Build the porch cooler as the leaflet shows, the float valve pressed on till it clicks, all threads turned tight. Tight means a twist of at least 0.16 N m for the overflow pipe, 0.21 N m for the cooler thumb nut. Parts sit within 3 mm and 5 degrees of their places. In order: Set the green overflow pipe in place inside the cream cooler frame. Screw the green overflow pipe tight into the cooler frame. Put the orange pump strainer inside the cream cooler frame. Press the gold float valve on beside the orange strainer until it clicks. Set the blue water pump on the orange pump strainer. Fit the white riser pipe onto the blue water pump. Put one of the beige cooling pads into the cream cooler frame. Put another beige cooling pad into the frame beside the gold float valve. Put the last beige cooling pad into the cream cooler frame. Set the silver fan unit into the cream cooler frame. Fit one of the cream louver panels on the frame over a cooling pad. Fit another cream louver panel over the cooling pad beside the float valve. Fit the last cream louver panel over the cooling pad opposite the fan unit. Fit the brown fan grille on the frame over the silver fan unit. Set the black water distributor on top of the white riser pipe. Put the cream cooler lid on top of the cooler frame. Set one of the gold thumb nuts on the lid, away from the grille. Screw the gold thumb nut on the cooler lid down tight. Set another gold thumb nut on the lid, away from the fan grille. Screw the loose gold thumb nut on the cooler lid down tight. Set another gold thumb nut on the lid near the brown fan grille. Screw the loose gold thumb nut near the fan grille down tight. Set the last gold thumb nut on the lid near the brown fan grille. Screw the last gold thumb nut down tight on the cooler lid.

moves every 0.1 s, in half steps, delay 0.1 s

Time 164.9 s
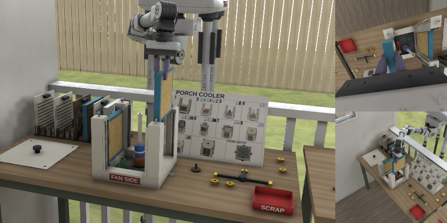C517 R497573577495598483404500527022e471539670

hold
hold
R500512500
R500526500
R500542500
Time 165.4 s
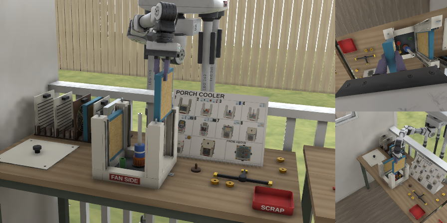C517 R497575577495598483404500527022e471539670

R500552500
R500570500
R500586500
R500598500
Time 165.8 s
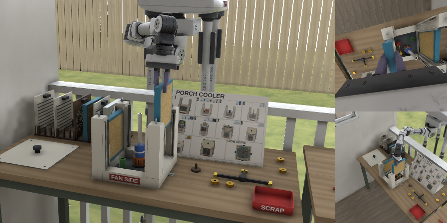C517 R497587577495598483404500527022e467544670

R499602502
R502600501
R500598500
R500588500
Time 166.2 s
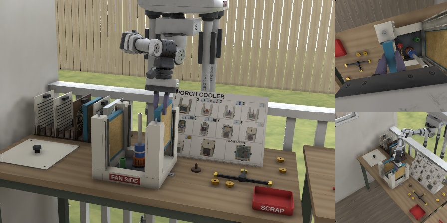C517 R497606577495598483404499527022e463553669

R499574502
R500550500
R500528500
R502510501
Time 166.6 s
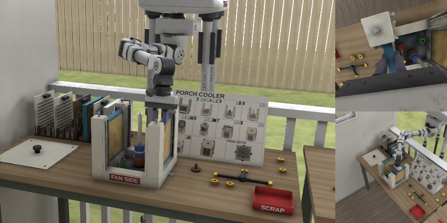C517 R497622577495598483404499527022e461560669

hold
R500504500
hold
R500504500503500499510
R501502498503500499508
hold
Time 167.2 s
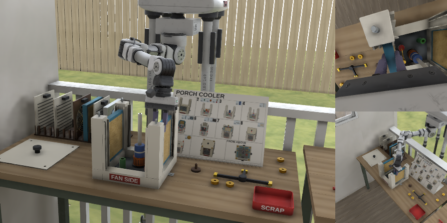C517 R497622577495598483404499527022e461560669

hold
R500500500
R500498500500500500500
hold
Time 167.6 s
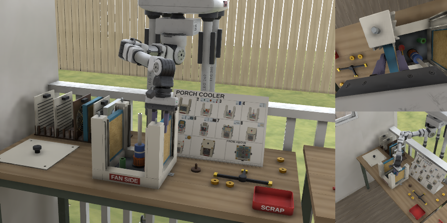C517 R497622577495599484404499527030e461561668

hold
hold
hold
R499472502
R498442504
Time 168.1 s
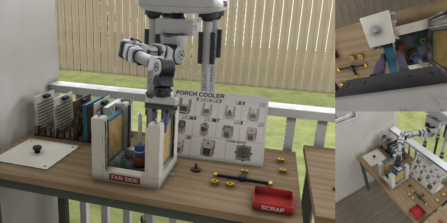C517 R497622577495599484404499527030e461560668

R486416516
R470414533502500501503
R444434561504500500500
R425464585505500498500e422480572
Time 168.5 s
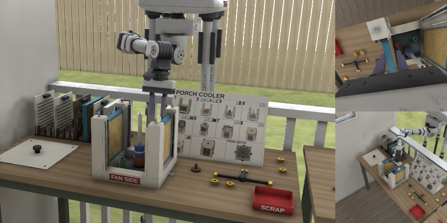C517 R495608580495599484404499527030e459553672

R412484599505500498500e411492587
R409492602505500498500
R409494602507500499500
R410494602507500499500
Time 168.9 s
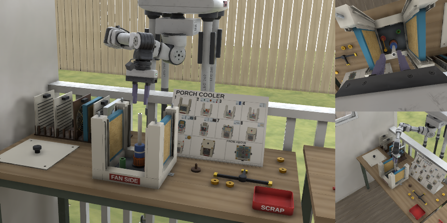C517 R476602601496599487404499527033e442550688

R410492602505500498500
R409494602505500498500
R409494602508500497500
R409494602
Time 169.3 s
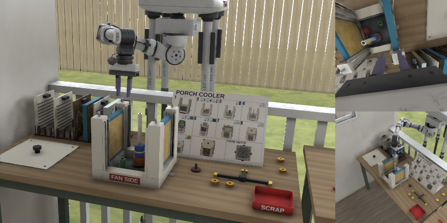C517 R457600621497600491404500527033e430548710

R410494602507500499500
R410492602507500499500
R411492601507500499500
R409492600505500498500
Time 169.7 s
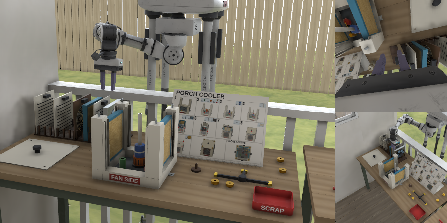C517 R441599640498600495404500527033e424548732

R409494600505500498500
R412498599507500499500
R421516588
R435536572504500500500
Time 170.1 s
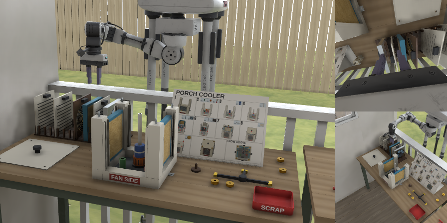C517 R423598660500600498404500527033e423550752

R460558546
R482566520
R496552505
R499528502
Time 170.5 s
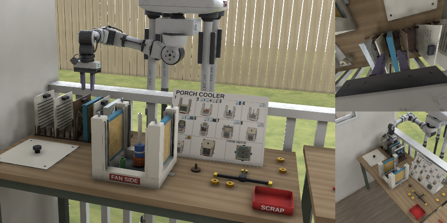C517 R413610671500600500404500527033e423555761

R500512500
R500508500
hold
hold
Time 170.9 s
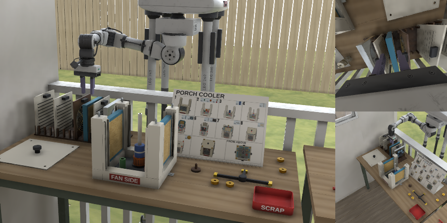C517 R413612671500600500404500527033e423557761

hold
R501520503
R502542505
R502556505501500498500
R501556503e496534500
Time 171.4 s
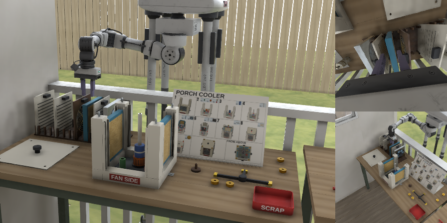C517 R413616671500600500404500527033e423559762

R500552500e497532503
R502548501e497528501
R500532500
R500520500500500500485
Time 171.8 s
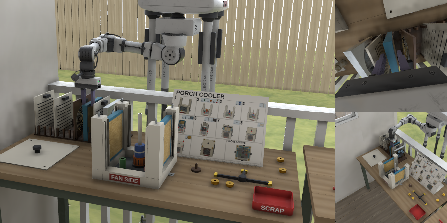C517 R413627672500600501404500527033e422565762

hold
R500504500
hold
hold
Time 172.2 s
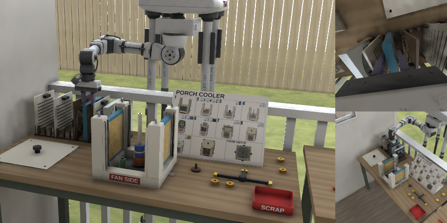C517 R413630672500600501404500527032e422567762

hold
hold
R500500500500500500495
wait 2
R500472500
R500438500
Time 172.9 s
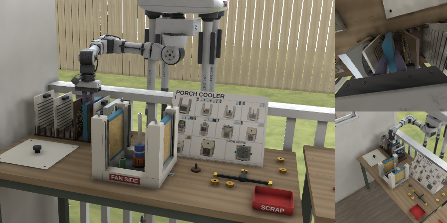C517 R414630672500600501404500527022e422567762

R500400500
R500378500
R500364500
R500362500
